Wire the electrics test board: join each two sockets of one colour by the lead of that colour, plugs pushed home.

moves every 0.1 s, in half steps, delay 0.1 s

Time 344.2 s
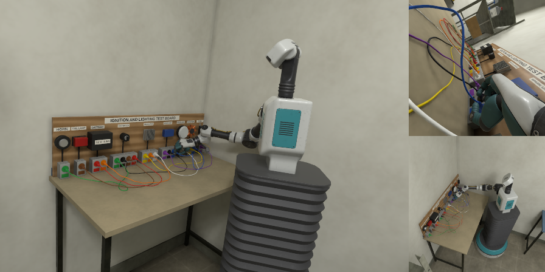C513 R469627656439579508438458434008t518531606i518563607m507544574r490540566l479539559e581581634

R502498499t500505500i500496500
R504498502
Ri500496500
Rt500502500i501496501
Ri501496501
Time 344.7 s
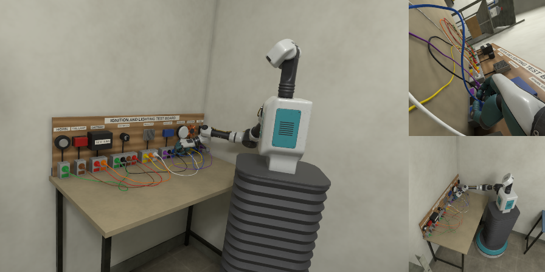C513 R470627657439579508438458434001t518535606i518558607m507544574r490540566l479539559e581581634

Rt500497500i501495500
R499496496i500495499
R496494495t500503498i500496498
R493494498t501511495i501493495m500500497r500500497l500500498
R493494504t502516492i503489492l501500497
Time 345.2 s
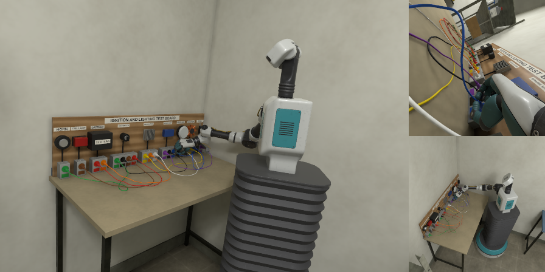C513 R469627656439579507438458434000t518535606i519552607m507544574r490540566l478539559e581581634

R491492508t502515492i503488492m500500497r500500497
R489492512t501516492i503486491m500500497r500500497l501501497
R487494513m500500497
R484494516i503487492m500500497r500500497l500500498
R481494518m500500497r500501497l500500498
